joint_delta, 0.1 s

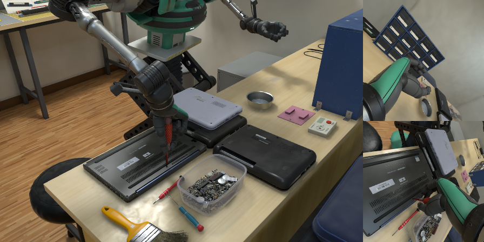R joints 34 101 -51 94 -57 69 57, 343 -523 83, 19 -23 -96, -24 93 -27, 9, tips 16 33 124, 24 58 125, 6 56 124, -10 44 56, -22 42 50. L joints -66 58 31 138 41 22 95, 363 212 207, 37 -93 -2, -93 -36 -3, 42, tips 15 -18 124, 23 -75 126, 6 -75 125, -10 -40 66, -21 -39 60. Torso joints 228. Base. Camera 765 -1092 584, -47 72 -51, 84 54 -2

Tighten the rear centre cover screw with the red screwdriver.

R495512490506519457570491t502516495i498490496m501495497r500500500l500500500 L501500499501500498499501t500500500i500500500m500500500r500500499l500500500 B500500500
